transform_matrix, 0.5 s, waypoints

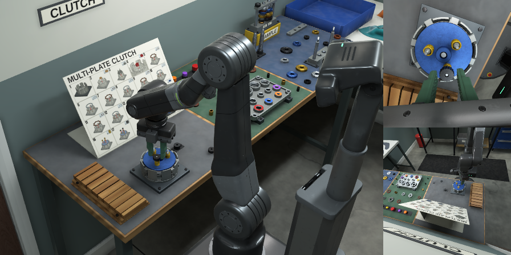R 423 -25 973, 0 0 -100, -91 -40 0, 31. Base. Camera -395 713 1945, 53 -58 -62, -73 -69 2
matrix: 0.404 -0.915 0.001 0.423 -0.915 -0.404 -0.002 -0.025 0.002 0.000 -1.000 0.973; gripper: 0.031
base: 0.000 0.000 0.000

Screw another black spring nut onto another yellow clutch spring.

matrix: 0.809 -0.588 0.001 0.411 -0.588 -0.809 0.001 -0.092 0.000 -0.001 -1.000 0.994; gripper: 0.047
